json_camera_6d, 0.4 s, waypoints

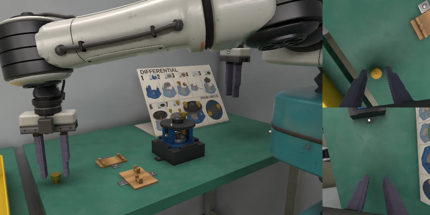R 268 -54 960, 1 97 23, -29 -21 93, 32. L -283 173 680, 1 97 23, 98 -5 17, 44. Base. Camera 351, -1 -97 -23
{"right": {"position": [0.268, -0.054, 0.960], "rotation": [-0.957, 0.077, -0.280, -0.290, -0.214, 0.933], "gripper": 0.032}, "left": {"position": [-0.283, 0.173, 0.680], "rotation": [-0.175, -0.222, 0.959, 0.985, -0.048, 0.168], "gripper": 0.044}, "base": [0.000, 0.000, 0.000]}

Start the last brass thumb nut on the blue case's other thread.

{"right": {"position": [0.268, -0.054, 0.960], "rotation": [-0.957, 0.077, -0.280, -0.290, -0.214, 0.933], "gripper": 0.032}, "left": {"position": [-0.283, 0.175, 0.681], "rotation": [-0.176, -0.223, 0.959, 0.984, -0.048, 0.169], "gripper": 0.004}, "base": [0.000, 0.000, 0.000]}
